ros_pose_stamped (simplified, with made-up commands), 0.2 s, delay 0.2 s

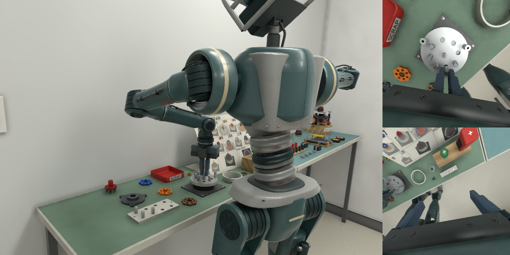R 337 -329 326, -1 0 -100, 1 -100 0, 110. L 336 30 84, 0 0 -100, -77 -64 0, 10. Base. Camera -599 629 503, 85 -48 -20, -49 -87 2
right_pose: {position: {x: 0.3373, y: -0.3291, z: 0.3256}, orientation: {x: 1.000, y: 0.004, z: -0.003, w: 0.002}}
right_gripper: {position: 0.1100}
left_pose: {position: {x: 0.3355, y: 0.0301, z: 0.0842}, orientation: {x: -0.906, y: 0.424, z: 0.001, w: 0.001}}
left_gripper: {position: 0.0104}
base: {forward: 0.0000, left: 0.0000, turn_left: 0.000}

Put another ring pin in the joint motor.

right_pose: {position: {x: 0.3371, y: -0.3291, z: 0.3255}, orientation: {x: 1.000, y: 0.004, z: -0.003, w: 0.002}}
left_pose: {position: {x: 0.3360, y: 0.0318, z: 0.0818}, orientation: {x: -0.906, y: 0.424, z: 0.001, w: 0.001}}
left_gripper: {position: 0.0000}
base: {forward: 0.0000, left: -0.0001, turn_left: 0.000}
